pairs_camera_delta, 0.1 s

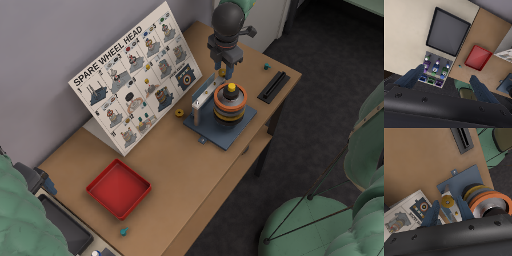R 99 -182 1173, 1 54 84, 61 67 -43, 42. L -324 174 743, 1 54 84, 47 -75 47, 110. Camera 1903, -1 -54 -84

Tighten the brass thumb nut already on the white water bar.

R: position x=+0 y=+0 z=+0 | L: position x=+0 y=+0 z=+0
